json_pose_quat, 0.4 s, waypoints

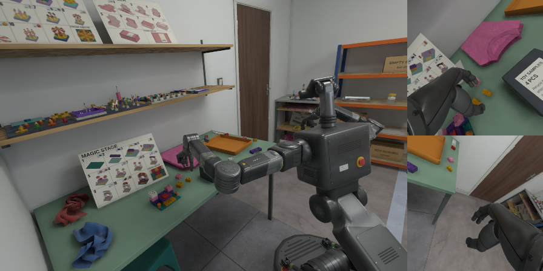R 449 -300 133, 0 0 -100, 100 0 0, 44, tips 15 17 125, 24 76 125, 6 76 125, -10 40 66, -21 39 60. L 426 601 108, 0 0 -100, -98 -21 0, 53, tips 15 -13 124, 24 -80 125, 6 -81 126, -10 -40 65, -21 -38 59. Base. Camera -548 819 648, 89 -30 -34, -35 -93 -9
{"right": {"position": [0.449, -0.300, 0.133], "rotation": [0.002, 0.708, 0.706, 0.000], "gripper": 0.044, "thumb": [0.015, 0.017, 0.125], "index": [0.024, 0.076, 0.125], "middle": [0.006, 0.076, 0.125], "ring": [-0.010, 0.040, 0.066], "little": [-0.021, 0.039, 0.060]}, "left": {"position": [0.426, 0.601, 0.108], "rotation": [0.002, -0.779, 0.627, 0.001], "gripper": 0.053, "thumb": [0.015, -0.013, 0.124], "index": [0.024, -0.080, 0.125], "middle": [0.006, -0.081, 0.126], "ring": [-0.010, -0.040, 0.065], "little": [-0.021, -0.038, 0.059]}, "base": [0.000, 0.000, 0.000]}

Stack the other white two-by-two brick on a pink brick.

{"right": {"index": [0.023, 0.076, 0.125], "little": [-0.021, 0.039, 0.059]}, "left": {"position": [0.480, 0.461, 0.108], "rotation": [-0.003, -0.733, 0.680, 0.002], "index": [0.024, -0.080, 0.126], "ring": [-0.010, -0.040, 0.066], "little": [-0.021, -0.039, 0.059]}}
